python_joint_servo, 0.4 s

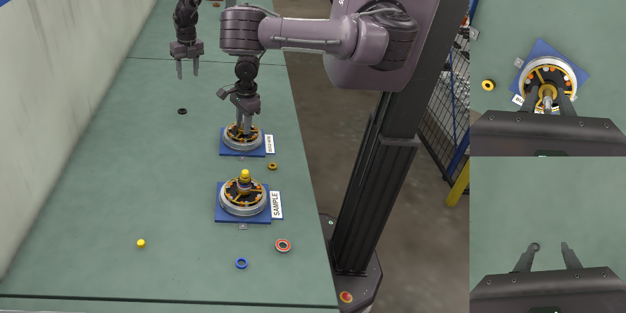R joints 100 36 -120 76 -68 14 8, 567 -264 120, 0 0 -100, -85 -53 0, 52. L joints 93 5 -116 103 -65 -3 38, 356 -24 67, -1 0 -100, 52 -85 0, 37. Torso joints 770. Base. Camera 377 1003 762, 0 -78 -62, -100 -4 5
right.servo_j([1.744, 0.628, -2.099, 1.324, -1.186, 0.239, 0.148])
right.gripper.move(0.052)
left.servo_j([1.616, 0.089, -2.018, 1.791, -1.127, -0.049, 0.657])
left.gripper.move(0.037)
torso.move(0.770)
base.move(0.000, 0.000, 0.000)

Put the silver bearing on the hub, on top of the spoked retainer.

left.servo_j([1.621, 0.091, -2.014, 1.795, -1.131, -0.045, 0.659])
left.gripper.move(0.049)
